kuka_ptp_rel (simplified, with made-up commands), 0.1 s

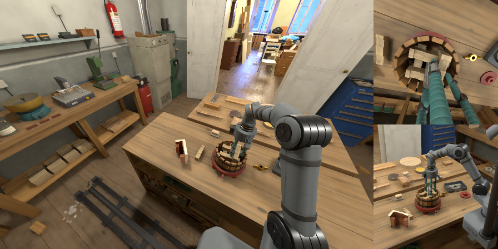R joints 9 -39 30 91 -19 70 -50, 557 170 146, 1 0 -100, 87 -49 0, 56. Torso joints 769. Base. Camera 14 209 761, 66 36 -66, 48 -88 0

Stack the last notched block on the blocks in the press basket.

PTP_REL {A1 -0.63, A2 0.83, A3 -1.16, A4 -1.60, A5 -1.16, A6 3.40, A7 -1.36}
